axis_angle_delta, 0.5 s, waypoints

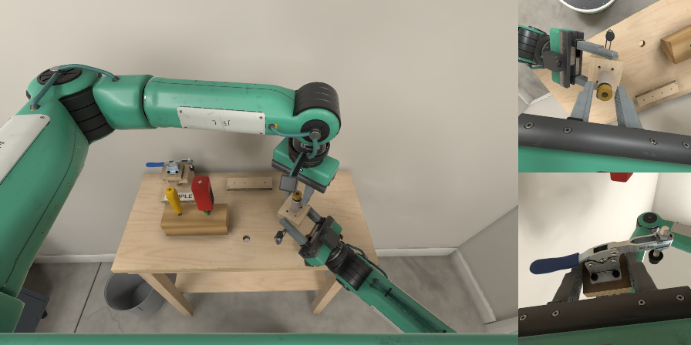R 442 -80 211, 49 71 51, -83 56 1, 56. L 441 -82 289, 0 1 -100, 58 81 1, 29. Base. Head 0 50. Camera 132 -2 733, 64 0 -77, 0 -100 0

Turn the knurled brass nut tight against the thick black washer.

right position: 0.0 0.0 0.1; rotation: 0.96 -0.29 0.00 0.1; gripper: 4.6
left position: 0.0 0.0 0.0; rotation: 0.00 -0.01 1.00 62.8
base: -0.1 -0.1 0.0
